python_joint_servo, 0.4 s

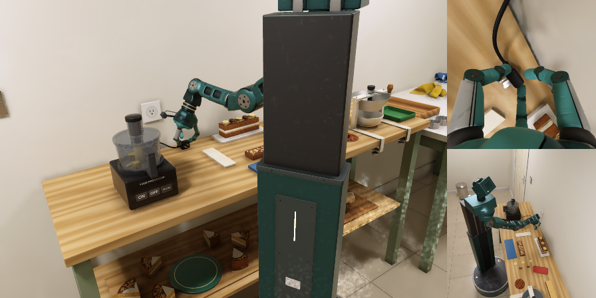R joints -78 47 51 31 -86 72, 172 611 43, 21 36 -91, 98 -4 21, 33, tips 0 -30 152, 13 7 147, -25 15 152. Torso joints 716. Base. Camera -975 -237 619, 79 45 -41, 47 -88 -5
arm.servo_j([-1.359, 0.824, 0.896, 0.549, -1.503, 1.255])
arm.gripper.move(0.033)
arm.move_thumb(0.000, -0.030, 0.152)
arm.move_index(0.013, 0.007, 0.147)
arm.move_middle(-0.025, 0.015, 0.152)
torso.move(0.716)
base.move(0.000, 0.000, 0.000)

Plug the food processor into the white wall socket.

arm.servo_j([-1.424, 0.727, 1.120, 0.456, -1.469, 1.585])
arm.gripper.move(0.019)
arm.move_thumb(0.000, -0.020, 0.149)
arm.move_index(0.014, 0.009, 0.148)
arm.move_middle(-0.012, 0.008, 0.147)
